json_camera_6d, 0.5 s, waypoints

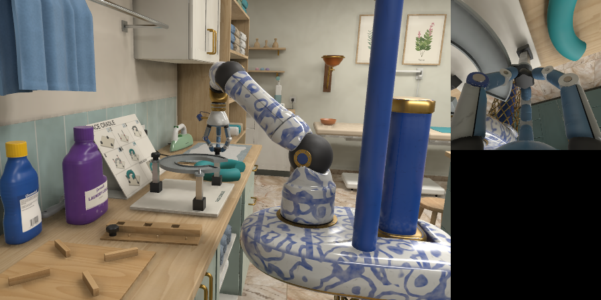R -31 -8 1473, -3 98 20, 89 -7 45, 27, tips 0 -23 146, 16 10 145, -20 12 146. Base. Camera 452, 2 -98 -20
{"arm": {"position": [-0.031, -0.008, 1.473], "rotation": [-0.458, -0.189, 0.869, 0.889, -0.070, 0.453], "gripper": 0.027, "thumb": [0.000, -0.023, 0.146], "index": [0.016, 0.010, 0.145], "middle": [-0.020, 0.012, 0.146]}, "base": [0.000, 0.000, 0.000]}

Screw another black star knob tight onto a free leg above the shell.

{"arm": {"position": [-0.031, -0.003, 1.470], "rotation": [0.626, -0.135, 0.768, 0.779, 0.145, -0.610], "gripper": 0.012, "thumb": [0.000, -0.006, 0.138], "index": [0.004, -0.001, 0.138], "middle": [-0.005, -0.005, 0.136]}, "base": [0.000, 0.000, 0.000]}
